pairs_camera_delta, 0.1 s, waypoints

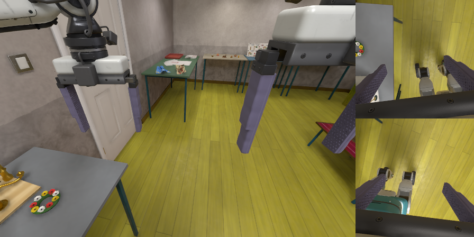R 171 37 226, 0 85 53, 100 0 0, 128. L -170 19 379, 0 85 53, 100 0 0, 128. Base. Head 0 32. Camera 603, 0 -85 -53

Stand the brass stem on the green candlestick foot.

R: position x=+0 y=+0 z=-1 rotation rx=+0.1 ry=+0.0 rz=+0.0 | L: position x=+0 y=+0 z=-1 rotation rx=+0.1 ry=+0.0 rz=+0.0 | base forward=+0 left=+0 turn_left=+0.1
